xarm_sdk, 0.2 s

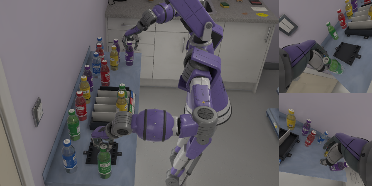R 419 -241 243, 0 0 -100, 100 -1 0, 39, tips 15 20 125, 24 73 125, 6 74 125, -10 40 66. L 329 533 171, 2 0 -100, -95 31 -2, 24, tips 15 -28 124, 24 -67 125, 6 -67 125, -10 -43 55. Base. Camera 0 1376 1082, 18 -80 -58, -97 -23 3
right.set_servo_cartesian([418.7, -240.7, 242.9, 179.9, -0.2, 89.7])
right.set_gripper_position(343)
right.move_thumb(15.1, 19.9, 124.6)
right.move_index(24.2, 73.2, 125.4)
right.move_middle(6.3, 73.9, 125.3)
right.move_ring(-9.9, 39.9, 65.6)
left.set_servo_cartesian([328.9, 533.3, 170.9, -178.7, 0.2, -108.0])
left.set_gripper_position(212)
left.move_thumb(15.1, -28.0, 123.6)
left.move_index(24.3, -66.9, 125.0)
left.move_middle(6.3, -67.0, 124.7)
left.move_ring(-9.8, -43.4, 55.4)
base.move(0.0, 0.0, 0.0)

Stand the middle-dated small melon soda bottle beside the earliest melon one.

right.set_servo_cartesian([418.5, -240.9, 243.5, 179.9, -0.1, 89.7])
right.move_thumb(15.2, 19.1, 124.7)
right.move_index(24.2, 73.3, 125.4)
right.move_middle(6.3, 73.6, 125.3)
right.move_ring(-9.9, 39.9, 65.5)
left.set_servo_cartesian([328.2, 533.3, 175.5, -178.8, 0.2, -108.0])
left.set_gripper_position(80)
left.move_thumb(17.1, -47.0, 117.7)
left.move_index(22.3, -55.9, 122.1)
left.move_middle(6.2, -57.5, 121.7)
left.move_ring(-9.8, -43.5, 55.4)
base.move(-0.1, 0.0, 0.0)
